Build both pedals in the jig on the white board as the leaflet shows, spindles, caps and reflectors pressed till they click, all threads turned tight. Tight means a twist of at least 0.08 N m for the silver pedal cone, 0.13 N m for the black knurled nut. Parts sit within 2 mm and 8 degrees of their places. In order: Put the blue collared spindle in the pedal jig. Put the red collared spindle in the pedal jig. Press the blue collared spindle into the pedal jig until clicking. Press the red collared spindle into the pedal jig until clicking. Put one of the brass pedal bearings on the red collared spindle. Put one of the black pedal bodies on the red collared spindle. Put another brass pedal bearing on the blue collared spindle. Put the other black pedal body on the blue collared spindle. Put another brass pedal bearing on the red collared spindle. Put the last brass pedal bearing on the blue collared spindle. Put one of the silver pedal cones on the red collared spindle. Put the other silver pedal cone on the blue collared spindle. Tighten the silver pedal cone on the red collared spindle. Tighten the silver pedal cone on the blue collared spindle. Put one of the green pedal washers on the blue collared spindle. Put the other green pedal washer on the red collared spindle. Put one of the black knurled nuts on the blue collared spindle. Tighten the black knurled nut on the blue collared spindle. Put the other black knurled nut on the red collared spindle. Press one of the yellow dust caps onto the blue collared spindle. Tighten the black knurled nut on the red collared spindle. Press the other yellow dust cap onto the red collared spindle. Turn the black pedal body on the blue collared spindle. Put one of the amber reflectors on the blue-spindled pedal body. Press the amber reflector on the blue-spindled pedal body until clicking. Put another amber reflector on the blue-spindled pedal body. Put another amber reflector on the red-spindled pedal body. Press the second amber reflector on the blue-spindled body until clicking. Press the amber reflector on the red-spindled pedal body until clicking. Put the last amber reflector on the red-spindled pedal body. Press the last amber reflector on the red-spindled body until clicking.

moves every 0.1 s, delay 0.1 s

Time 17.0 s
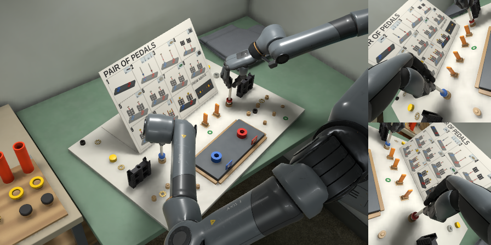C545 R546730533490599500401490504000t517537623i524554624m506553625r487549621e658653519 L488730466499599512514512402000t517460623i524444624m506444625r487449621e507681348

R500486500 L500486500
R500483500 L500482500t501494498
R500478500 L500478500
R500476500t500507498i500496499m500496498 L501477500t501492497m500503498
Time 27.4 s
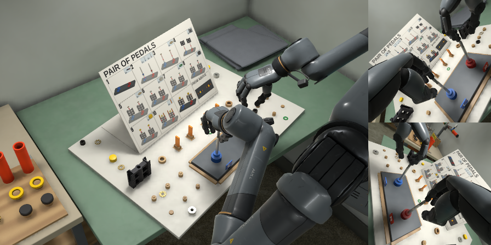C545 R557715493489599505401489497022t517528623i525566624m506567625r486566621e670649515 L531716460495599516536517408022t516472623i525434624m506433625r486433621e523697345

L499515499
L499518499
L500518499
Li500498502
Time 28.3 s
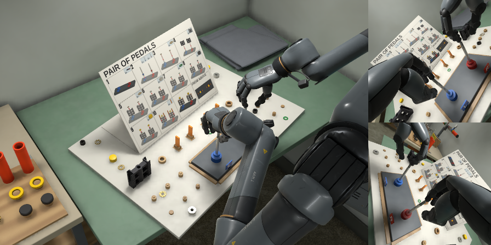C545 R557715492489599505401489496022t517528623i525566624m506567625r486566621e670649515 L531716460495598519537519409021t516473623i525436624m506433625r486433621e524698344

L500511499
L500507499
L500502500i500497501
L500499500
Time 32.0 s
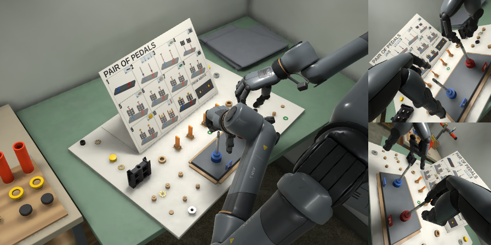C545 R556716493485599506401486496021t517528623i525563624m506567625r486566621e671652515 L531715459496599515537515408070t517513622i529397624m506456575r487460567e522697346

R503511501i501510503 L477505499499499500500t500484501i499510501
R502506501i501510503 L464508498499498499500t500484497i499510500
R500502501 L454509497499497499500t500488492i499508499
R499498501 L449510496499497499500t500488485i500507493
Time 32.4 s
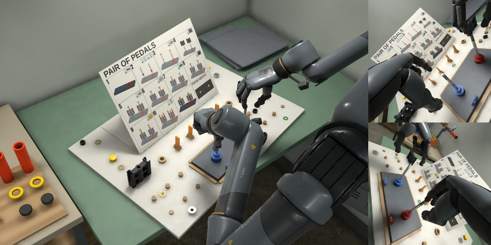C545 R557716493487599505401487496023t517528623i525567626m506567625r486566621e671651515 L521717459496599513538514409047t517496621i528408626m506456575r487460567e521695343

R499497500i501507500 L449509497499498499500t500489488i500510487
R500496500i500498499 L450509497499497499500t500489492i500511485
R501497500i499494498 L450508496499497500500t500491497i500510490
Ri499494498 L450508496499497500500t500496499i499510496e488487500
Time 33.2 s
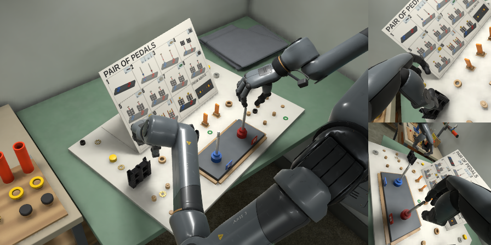C545 R557715493489599505401489497022t517528623i525567625m506567625r486566621e671649515 L477726457497600509546509412019t518477607i526426609m506456574r487460566e511685342

L454514511498496500500t500500499i500505499m500500498r500500498
L457517517498496500500t500502500i500500501m500499500r500500501
L461520525498495499500t500498500i500502500r500500501
L466521530497494499500t500500501i500500501
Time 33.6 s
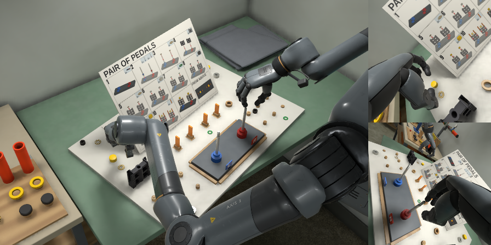C545 R557715493489599505401489497022t517527623i525566625m506567625r486566621e671649515 L457733462498600506551506414018t518478607i526430609m506456574r487459566e507684354

L471520532497494499500m500500501
L478520527498495500500
L487521518498496500500
L494517508
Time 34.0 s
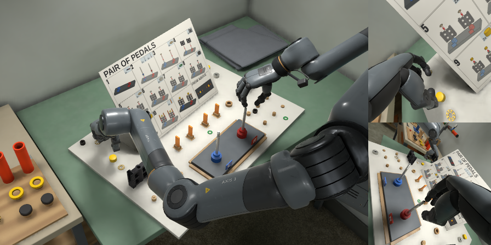C545 R557715493489599505401489497022t517527623i525566625m506567625r486566621e671649515 L446742474500600502557501418017t518477608i526430609m506456575r487459566e505683375

L499509503
L500502500500499501500
L501501500
hold
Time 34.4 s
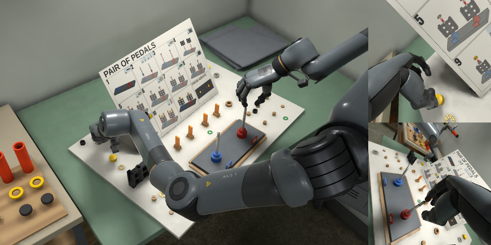C545 R557715493489599505401489497022t517527623i525566625m506567625r486566621e671649515 L445745476500600501559501419017t518477608i526430609m506456575r487459566e507683381

Rt500499500i500501500m500499500
Rt500492502i501510502m500493496r500496498
Rt500478502i502524502m500480479r501483487
Rt500467500i503531500m500478461r502474468
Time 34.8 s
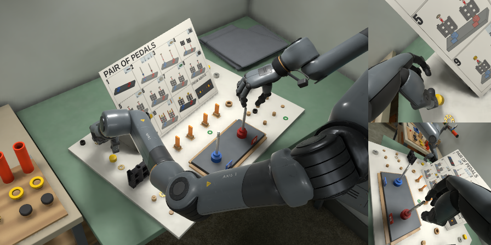C545 R557715493489599505401489497028t517523625i526573626m506561622r486563619e671649515 L445745476500600501559501419017t518477608i526430609m506456575r487459566e507684381

Rt501469497i503527497m500488460r501480458
Rt500480496m500497477r500493463
Rm500499491r500499483
Ri500502499m500500495r500499493
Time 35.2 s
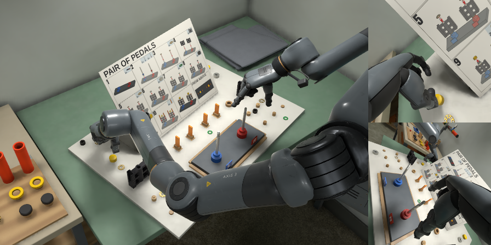C545 R557715493489599505401489497068t517489622i529604624m506544579r487540572e671649515 L445745476500600501559501419017t518477608i526430609m506456575r487459566e507684381

Rr500500496
B501500500
B510500500
B524500500
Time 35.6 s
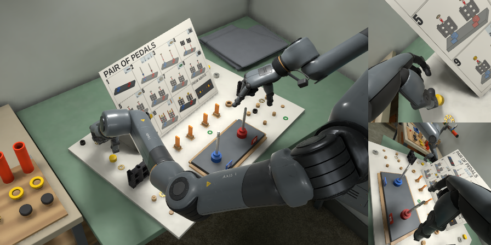C545 R557715493489599505401489497069t517487622i529601625m506544575r487540567e671649515 L445745476500600501559501419017t518477608i526430609m506456575r487459566e507684381

B537500504
B540501510
B534501511
B518501509
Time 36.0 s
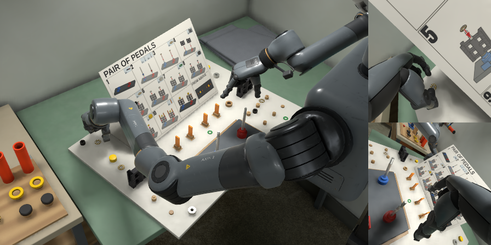C545 R546715505489599505401489498069t517487622i529601625m506544575r487540567e663649523 L434746489500600500558500418017t518477608i526430609m506456575r487459566e497684391

hold
hold
hold
hold
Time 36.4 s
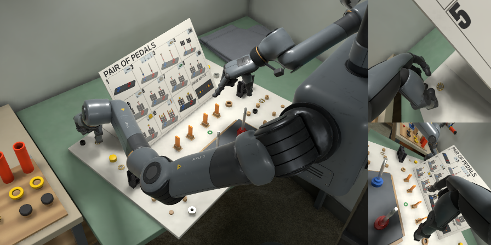C545 R543715504489599505401489496069t517487622i529601625m506544575r487540567e657649527 L431745486500600501559501420017t518477608i526431609m506456575r487459566e493684391

hold
hold
hold
R502498497
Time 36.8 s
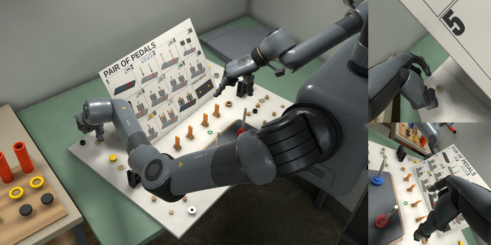C545 R543715506489599505401489497069t517487622i529601625m506544575r487540567e657649527 L431746489500600500559500419017t518477608i526430609m506456575r487459566e493684393

hold
B500500500
hold
L499509500
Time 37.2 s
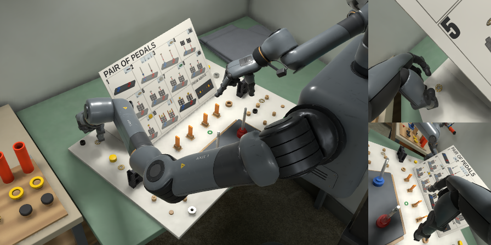C545 R544715505489599505401489497069t517487622i529601625m506544575r487540567e657649527 L432745488500600501559501419017t518477608i526430609m506456575r487459566e493684393

L500515499
L501518498
L500518499
L500517500
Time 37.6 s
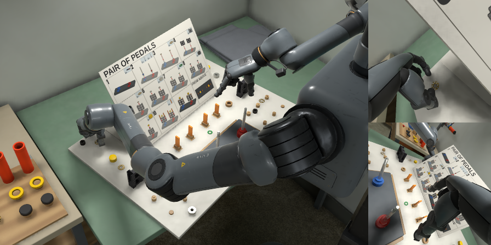C545 R543715505489599505401489497069t517487622i529601625m506544575r487540567e657649527 L432751488500600501559501419017t518477608i526430609m506456575r487459566e495685395

L499513501
L499507500
hold
hold
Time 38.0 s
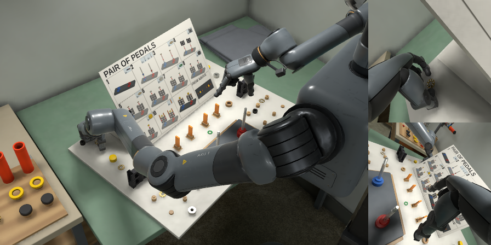C545 R543715505489599505401489497069t517487622i529601625m506544575r487540567e657649527 L431756488500600501559501419017t518477608i526431609m506456575r487459566e496686397

Li500499500
hold
Lt500498500i500502500
Lt500495500i500505500
hold
Li500505500
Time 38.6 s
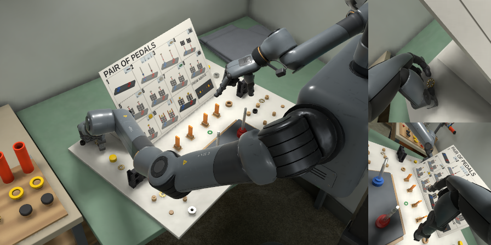C545 R543715505489599505401489497069t517487622i529601625m506544575r487540567e657649527 L431756488500600501559501419013t518475608i526433609m506456575r487459566e496686397

Lt500498500i500505500
Li500505500
Lt500498500i500505500
Lt500501500i500501500
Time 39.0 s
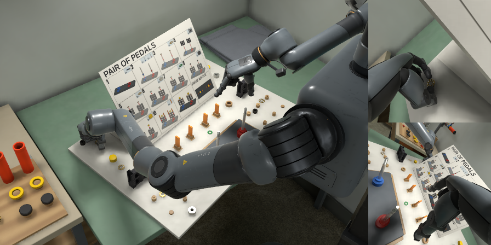C545 R543715505489599505401489497069t517487622i529602625m506544575r487540567e657649527 L431756488500600501559501419008t518472608i525439609m506456575r487459566e496686397

Lt500499499i500502499m500500499r500500499
Lt500497498i500503498m500500497r500500497
hold
L501497500t501496499i500504498m500500497r500500497
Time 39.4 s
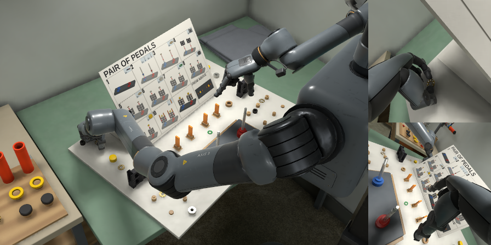C545 R543715505489599505401489497069t517487622i529602625m506544575r487540567e657649527 L431756488500600501559501419007t517471607i525440609m506456573r487459564e496686397

L500494500m500500497r500500497
L500488500m500500497r500500497
L500483501m500500497r500500497
L500477500
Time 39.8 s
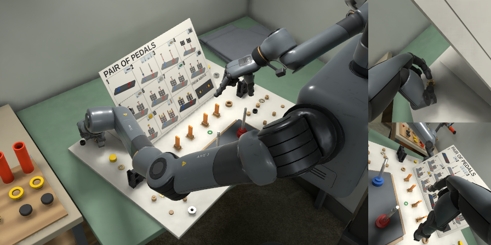C545 R543715505489599505401489497069t517487622i529602625m506544575r487540567e657649527 L432752488500600501559501419006t517471608i525440609m506456569r487459561e495685396

L500473500m500500497r500499498
L500481500
L500493500
hold
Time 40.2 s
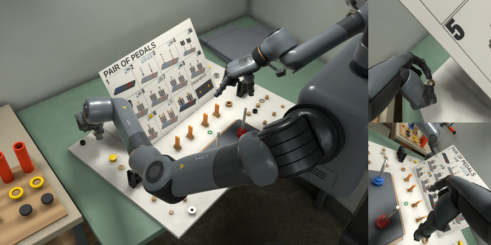C545 R543715505489599505401489497069t517487622i529602625m506544575r487540567e657649527 L431744488500600501559501419006t517471608i525440609m506456566r487459559e493684392

hold
hold
hold
B495500500
B482500500
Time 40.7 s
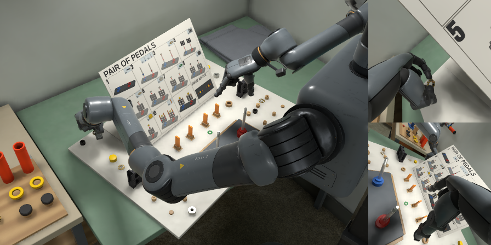C545 R543715505489599505401489497069t517487622i529602625m506544575r487540567e657649527 L431744488500600501559501419006t517471608i525440609m506456566r487458558e493684392

B467500500
B459500499
B462500499
B474500498
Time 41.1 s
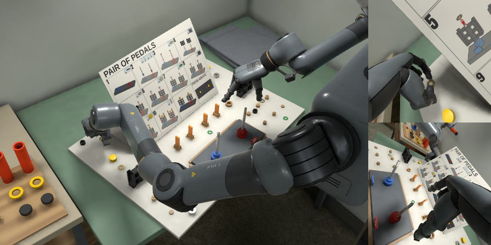C545 R552715498489599505401489496069t517487622i529602625m506544575r487540567e666649519 L440745480500600500559500419006t517471608i525440609m506456566r487458558e502684385

hold
hold
hold
hold
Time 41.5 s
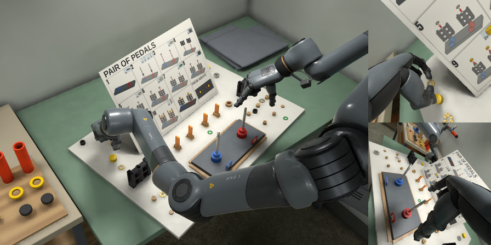C545 R558715493489599505401489497069t517487622i529602625m506544575r487540567e672649515 L446744476500600501559501419006t517471608i525440609m506456566r487458558e507684381

hold
hold
hold
hold
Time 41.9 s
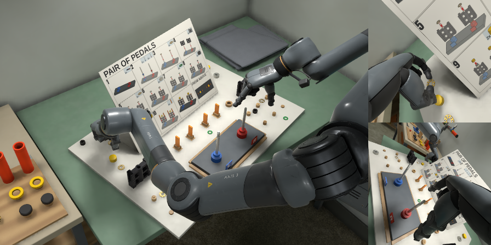C545 R558714493488599506401489497069t517487622i529602625m506544575r487540567e671649515 L446743476500600501559501419006t517471608i525440609m506456566r487458558e507684381

hold
hold
hold
hold
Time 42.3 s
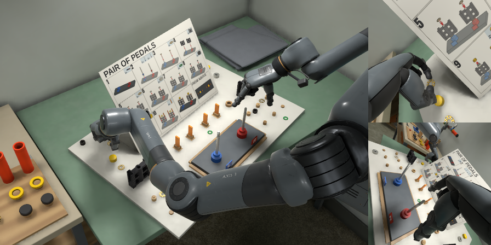C545 R557715493489599505401489497069t517487622i529602625m506544575r487540567e671649515 L445744476500600501559500419006t517471608i525440609m506456566r487458558e507684381

hold
hold
hold
hold
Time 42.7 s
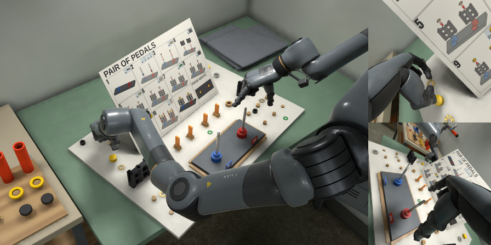C545 R557715493489599505401489497069t517487622i529603625m506544575r487540567e671649515 L445744476500600501559501419006t517471608i525440609m506456566r487458558e507684381

R501504514499505499500t500512502i499496500 L510491489500503500500
R502508529499511499500t500517500i499490500 L520483478500506499500
R503511539499514499500t500516496i499490500 L526478469500508498500
R504512542498516498500t500513490i499493498 L531475469500510498500
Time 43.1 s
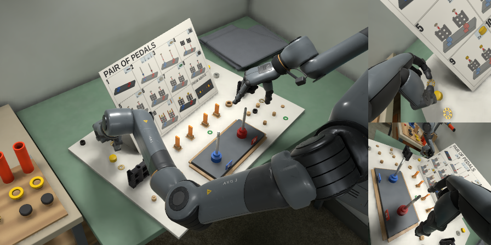C545 R558717500490599505401490505056t517497623i528597626m506544575r487540567e672649515 L449740472500600501555501417006t517471608i525440609m506456566r487458558e506685373

R503513545498517498500t500513486i499492492 L538476475500510498500
R503514546498517498500t500511489i499489485 L545478484499509498500
R503514546499516498500t500510494i499489486 L548482495499507498500
R503513547499516498500t500502498i499490492 L550485505499505498500
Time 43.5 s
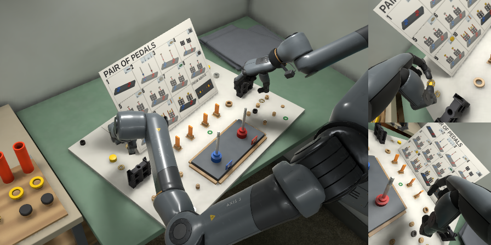C545 R559722518494600504405493529031t517515610i527582617m506544575r487540567e672651514 L465730461502600501544500410006t517471608i525440609m506456566r487458558e507684355

R503513546498517498500t501504499i500496497 L551489513500504498500
R503513545498517498500i500497499 L550491518500504499500
R503512542499516498500t500501500 L549492519500503499500e502506512
R503511539499514498500t500501500i500496499m500500498r500500498 L549492520500503499500
